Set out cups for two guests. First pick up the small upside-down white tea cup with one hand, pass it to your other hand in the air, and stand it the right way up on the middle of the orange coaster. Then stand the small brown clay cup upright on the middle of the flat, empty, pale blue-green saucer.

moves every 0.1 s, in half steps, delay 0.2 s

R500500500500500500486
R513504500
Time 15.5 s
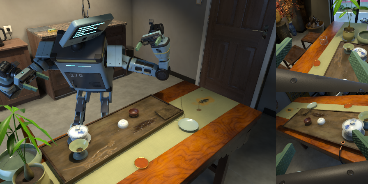C528 R369629517593535487483509402110e288666568 L511583536466522408415535540110e543646598

R530512499500502503500
R554520498
R573526498498502504500
R587532497499504506500
R596536498499504506500
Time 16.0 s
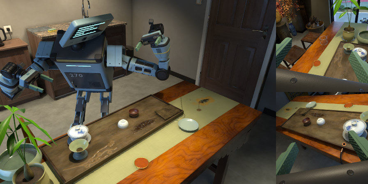C528 R378633517592537486482509402096e291667567 L511583536466522408415535540110e543646598

R598538499499504506500
R597538497499504506500
R597538497499504506500
R599540496498504507500
R599540496498506507500
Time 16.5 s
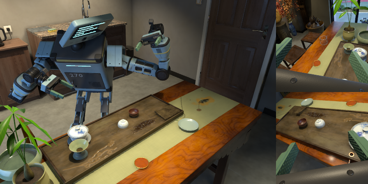C528 R405643517589542483479507403096e305669560 L511583536466522408415535540110e543646598

R597542497499506506500
R597542497499504506500
R597544497499504506500
R596544495499504506500
R595546494499504506500
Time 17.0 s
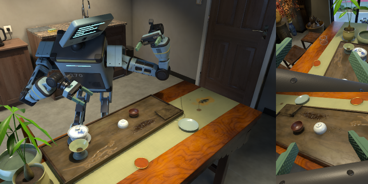C528 R432654516586546479475504403096e324671554 L511583536466522408415535540110e543646598

R595548494498506507500
R595550494498506507500
R586552493499504506500
R578554492499504506500
R562550492498504504500
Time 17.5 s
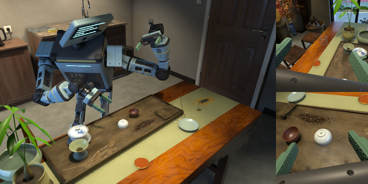C528 R459667515582551476471501404096e345671553 L511583536466522408415535540110e543646598

R543542494500504503500
R523530494
hold
hold
hold
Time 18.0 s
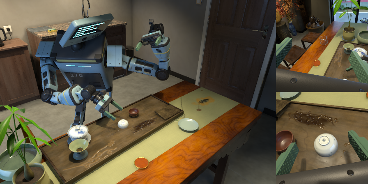C528 R471677514580553473468500405096e359671556 L511583536466522408415535540110e543646598

R500500500
R502504499
R508514497
R515526496
R522538495500502500500
R523544494
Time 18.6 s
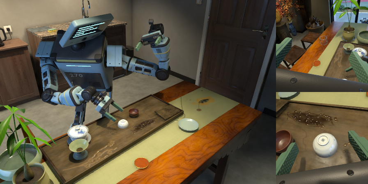C528 R472680513580553473468500405096e359671556 L511583536466522408415535540110e543646598

R521542494e516502508
R518534494e510492500
R512526493e509492498
R509520495e508498501
R506514498e504496499
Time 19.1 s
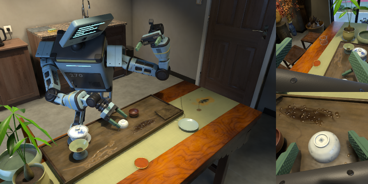C528 R478690512580553473467500405096e364672558 L511583536466522408415535540110e543646598

R504508499e500492497
hold
hold
R500500500500500500460
R500500500500500500460
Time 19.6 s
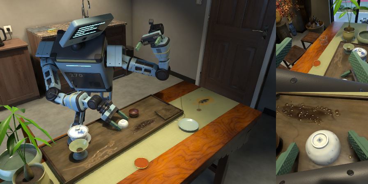C528 R479693511580553473467500405096e365670558 L511583536466522408415535540110e543646598

R500500500500500500460
R500500500500500500460
R500500500500500500460
R500498500500500500490
R500498500500500500490
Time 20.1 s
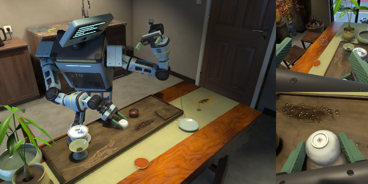C528 R479693511580553473467500405062e365670558 L511583536466522408415535540110e543646598

R500500500500500500490
R500500500
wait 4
R500488500 L495506497504502505486
R500476500499500498500 L487512493510502510500
R497466500497500492500 L480518488515504516500
R497458500494500487500 L476520486518506519500
R497452500492500481500 L472524484521506524500
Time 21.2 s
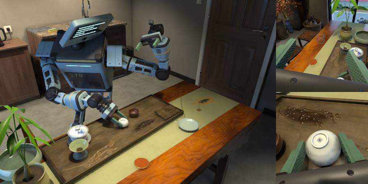C528 R479689511581552472467500405062e365670557 L509585535464525410414529542096e543646598

R497450500490500475500 L472526484523506525500
R496446501491500469500 L469526484523506525500
R491444502490500467500 L469524484523506525500
R488442502488500466500 L469524484523506525500
R487442503488500466500 L468524485523508525500
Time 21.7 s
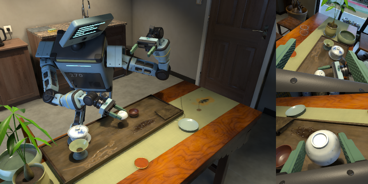C528 R478675511590531469467500406062e360674558 L501592530452533418414499550096e543646598

R487442503488500466500 L468524485523508525500
R484442502488500466500 L468524485524506524500
R480442503487500467500 L468524485524506524500
R478444505487500467500 L469522486521506524500
R478444505488500466500 L469522486523506525500
